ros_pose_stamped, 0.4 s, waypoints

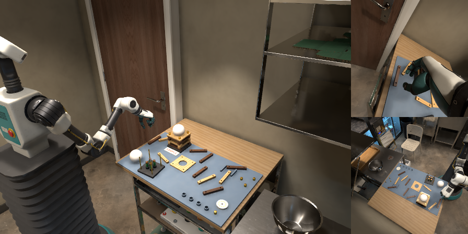R 542 -276 148, 1 3 -100, 91 -42 0, 25, tips 15 27 124, 24 67 125, 6 67 125, -10 40 66, -21 39 60. Base. Camera -554 -1189 983, 74 47 -48, 52 -86 -5
pose: {position: {x: 0.5422, y: -0.2760, z: 0.1482}, orientation: {x: -0.843, y: -0.538, z: -0.013, w: 0.007}}
gripper: {position: 0.0251}
thumb: {thumb_x: 0.0151, thumb_y: 0.0269, thumb_z: 0.1245}
index: {index_x: 0.0242, index_y: 0.0669, index_z: 0.1252}
middle: {middle_x: 0.0063, middle_y: 0.0670, middle_z: 0.1251}
ring: {ring_x: -0.0098, ring_y: 0.0403, ring_z: 0.0662}
little: {little_x: -0.0209, little_y: 0.0394, little_z: 0.0596}
base: {forward: 0.0000, left: 0.0000, turn_left: 0.000}

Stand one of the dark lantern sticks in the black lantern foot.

pose: {position: {x: 0.5444, y: -0.2775, z: 0.1465}, orientation: {x: -0.943, y: -0.334, z: -0.008, w: 0.004}}
gripper: {position: 0.0249}
thumb: {thumb_x: 0.0152, thumb_y: 0.0268, thumb_z: 0.1245}
index: {index_x: 0.0242, index_y: 0.0670, index_z: 0.1251}
middle: {middle_x: 0.0062, middle_y: 0.0664, middle_z: 0.1250}
ring: {ring_x: -0.0098, ring_y: 0.0403, ring_z: 0.0657}
little: {little_x: -0.0207, little_y: 0.0394, little_z: 0.0597}
base: {forward: 0.0002, left: 0.0001, turn_left: 0.000}
